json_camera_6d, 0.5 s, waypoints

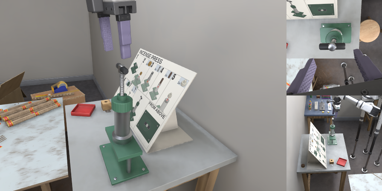R -60 -105 387, 4 86 50, 59 39 -71, 70. Base. Camera 1192, 5 -91 -42
{"arm": {"position": [-0.060, -0.105, 0.387], "rotation": [0.807, -0.325, 0.494, 0.590, 0.386, -0.709], "gripper": 0.070}, "base": [0.000, 0.000, 0.000]}

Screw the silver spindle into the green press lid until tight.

{"arm": {"position": [-0.087, -0.098, 0.355], "rotation": [0.575, -0.601, 0.556, 0.800, 0.269, -0.536], "gripper": 0.070}, "base": [0.000, 0.000, 0.000]}
